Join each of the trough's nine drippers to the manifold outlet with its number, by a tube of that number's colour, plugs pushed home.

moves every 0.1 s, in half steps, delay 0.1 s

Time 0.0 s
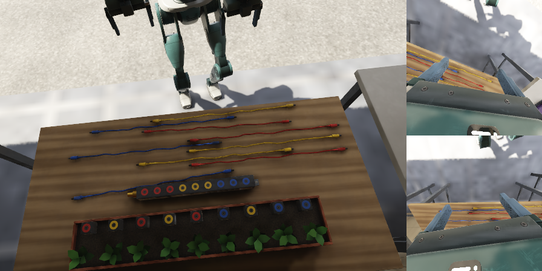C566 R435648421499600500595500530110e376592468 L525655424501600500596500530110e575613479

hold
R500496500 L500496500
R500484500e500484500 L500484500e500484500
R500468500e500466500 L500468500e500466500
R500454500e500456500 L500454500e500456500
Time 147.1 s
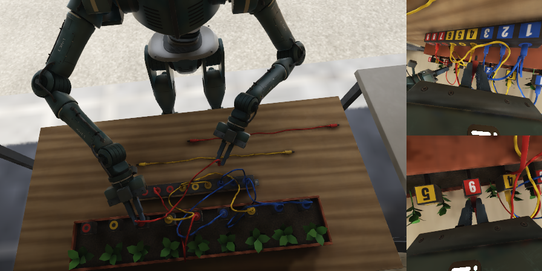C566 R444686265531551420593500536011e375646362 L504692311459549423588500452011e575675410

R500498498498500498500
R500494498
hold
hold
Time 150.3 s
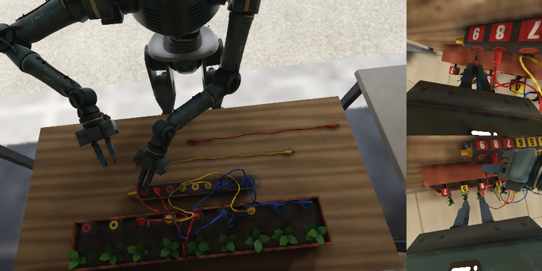C566 R420674307532550419593499536024e343632395 L436700292459549424588500452011e514679386

L500516498
L500514502
L500514500
L500510500502500500500
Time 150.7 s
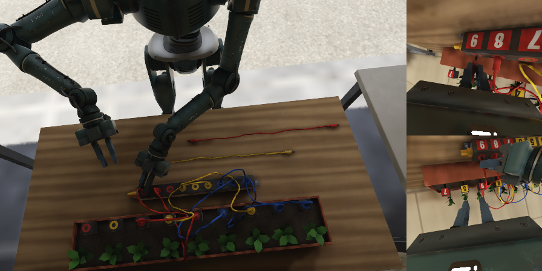C566 R420674307532550419593499536024e343632395 L436704291459549424588500452011e513678386

L502508500
L500508500
hold
L500506500502500498500
hold
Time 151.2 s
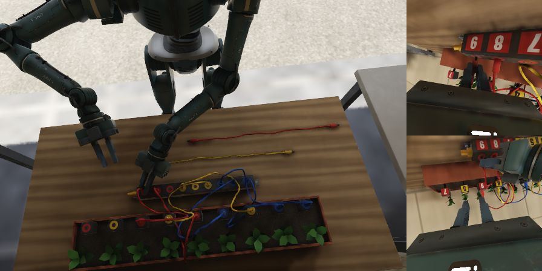C566 R420674307532550419593499536024e343632395 L436704291458549424588500452011e512678387

hold
L502518502502500498500
L502530502504500498500
L504540504508500497500
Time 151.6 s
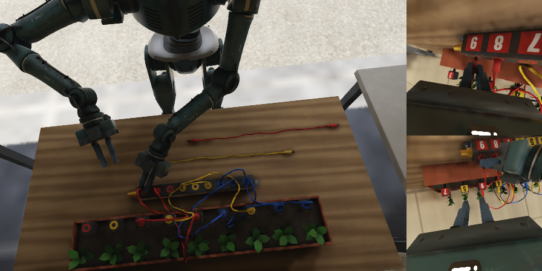C566 R420674307532550419593499536024e343632395 L436705291459550424588500452011e512678386

L504546506512500495500
L504554506513500493500
L506560506513500493500
L506558506
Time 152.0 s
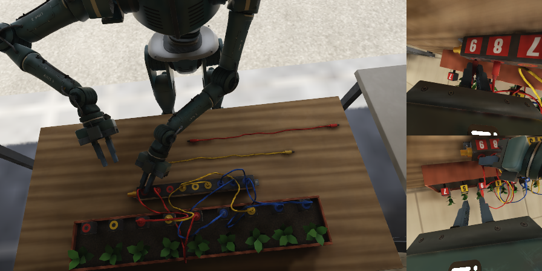C566 R420674308532550419593500536024e343632395 L436706291459550424588499452011e512678386

hold
L506552506
L504548506
L504534504510500497500
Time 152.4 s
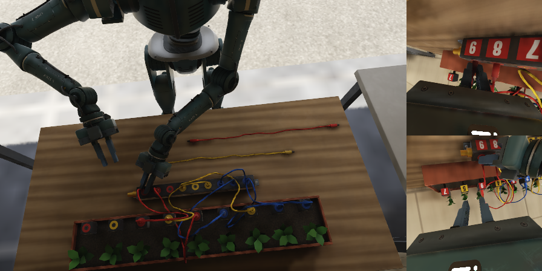C566 R420674308532550419593500536024e343632395 L436707291458550424588499452011e512678387

L502518502506500498500
L502506500502498500500
L500496500500498502500
L500494500
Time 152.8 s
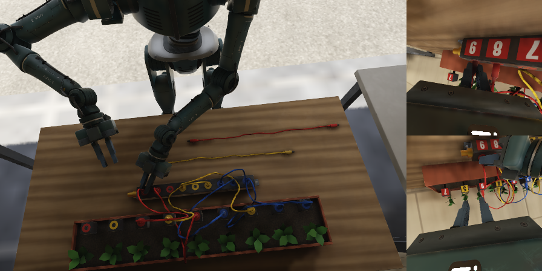C566 R420675307532550419593499536024e343632395 L436707291459549424588500452011e512679387

hold
hold
L500496500500500500513
L500500500
hold
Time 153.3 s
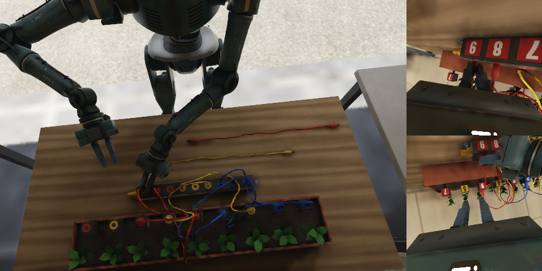C566 R420674307532550419593499536024e343632395 L436706291459549424588500452016e512679387

L502504504e508500497
L509492517e520508505
L518482529
L525474546
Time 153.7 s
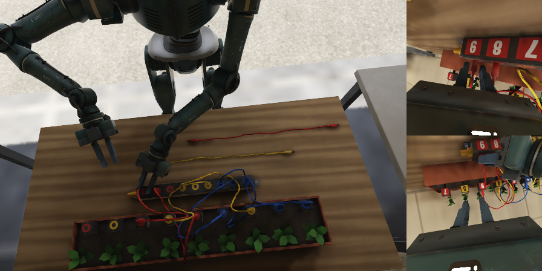C566 R420674307532550419593499536024e343632395 L437706292459550424588500453024e514679387

L530470552
L528472550
L521478538
L510488521
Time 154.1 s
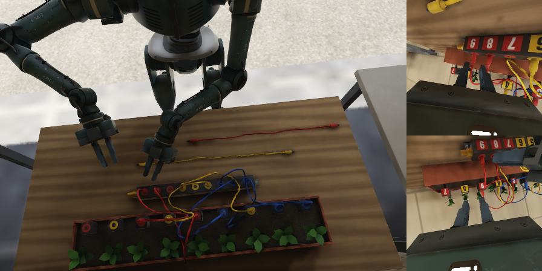C566 R420674307532550419593499536024e343632395 L443700303459550424588500452024e522685394

hold
hold
hold
R495488518500500500495 L517488517500500500495
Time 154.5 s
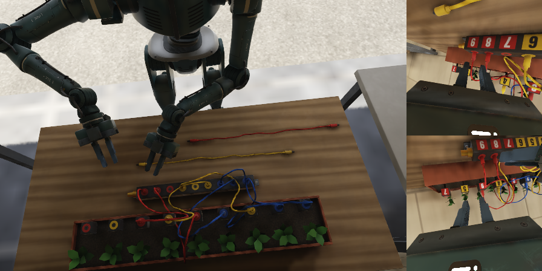C566 R420675307532550419593499536024e343632395 L444698305459550424588500452024e523686396

R491480537 L535476537
R497478546502498504500 L561474547502504496500
R505484544505494510500 L579476548507506490500
R513492537513486517500 L587482541511510483500
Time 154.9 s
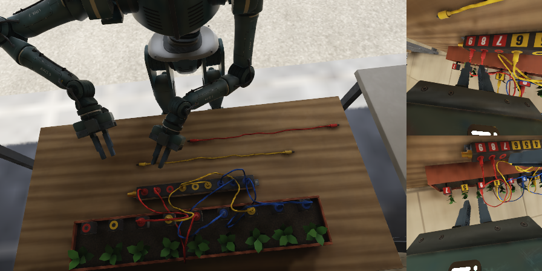C566 R419671314531551420593500537019e341628400 L452694312458551424587500451019e531687400

R518500527516482523500 L586490535514514477500e583480484
R520506522518482527500 L590494529516516473500e586470478
R525510520518480527500 L594496527518516473500
R527514516518480527500 L597498523518516473500
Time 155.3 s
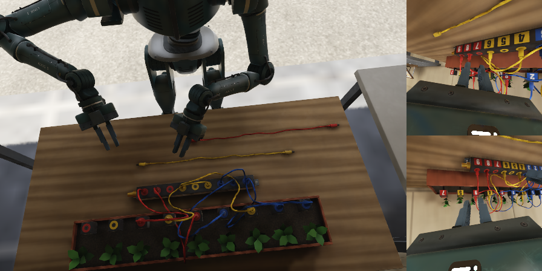C566 R422671321531564430587511548019e341627398 L471691320461564434582491443019e549684399

R527518512518482527500 L599500521518514471500
R529520510518482527500 L599502519518514471500
R529520508516482527500 L599504515518516473500
R530522506516480527500 L601506514518516473500
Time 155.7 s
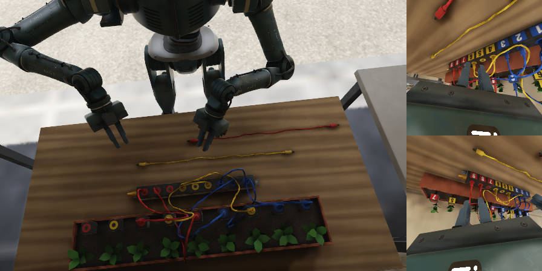C566 R428674324525578443576520562019e346630387 L492691325469579447572483433019e565676397

R528526504518480527500 L599506513518516473500
R528528502518482525500 L593508511518514473500
R528528500518482527500 L591510511518514473500
R524530500518482527500e550502446 L588510509518514473500
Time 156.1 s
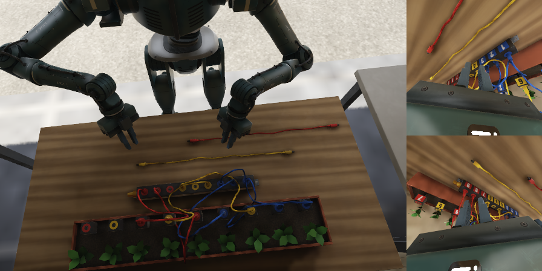C566 R434679325515589457561526575019e355633374 L513693328481590461560479423019e578667398

R522528498516482527500 L584510506518516473500
R520530498516482527500 L580512506518516473500
R518532497518480527500 L574514506518514473500
R516532497518480525500 L568514505516514473500
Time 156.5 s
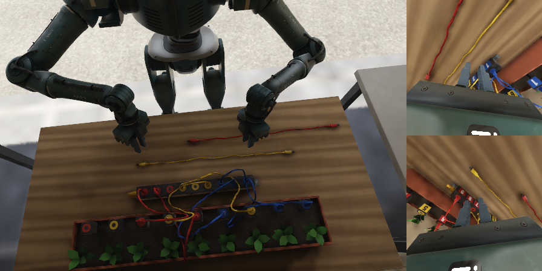C566 R439686324501596470544526586019e367634363 L532695330496597475546479414019e584659398

R512532497516482525500 L564514503516516473500
R510532497516482527500 L560516503518516473500
R506530494516482527500 L554516500518514473500
R504530494516482527500 L548516500516514473500
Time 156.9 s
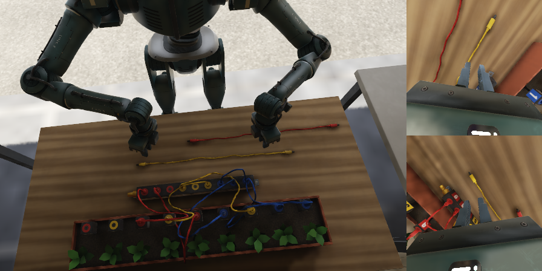C566 R442693324484597482526521594019e379635356 L547699331514598487532483407019e586655396

R500530496518482527500 L542516501516514473500
R498530496518480525500 L538516501516514473500
R494530496516480525500 L534516499516516473500
R492530497516482527500 L530520498518516473500
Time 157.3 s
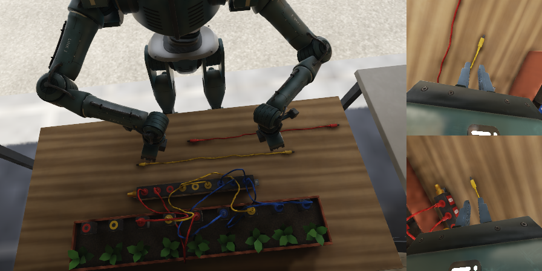C566 R442700322467594492508512599019e390636351 L556702331533594497519490402019e584654392

R488532497516482525500 L528522500516514475500
R482542495511488517500 L530532500511510483500
R480546495505494508500 L528538500505504492500
R486530497 L516528499502502498500
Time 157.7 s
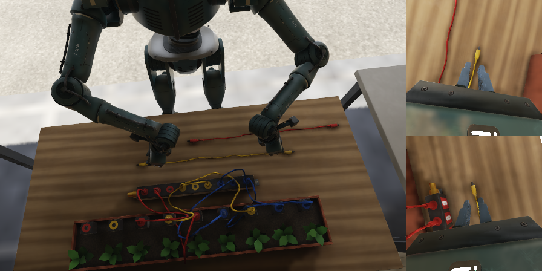C566 R440708321451587497495501600019e399639350 L563708330549587503508499400019e582654389

L506510500
R500500500498500500500
hold
R498502500 L502502500
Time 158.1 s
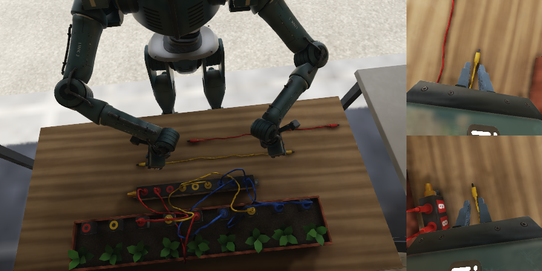C566 R438712321450587497493500600019e399641350 L565711330550587504507500400019e582655389

R484512499500498500500 L514512497
R472522500e482500505 L527522494500502500500
R470530500500498500500 L531530494500504500500
R476534500500498500500 L524534496
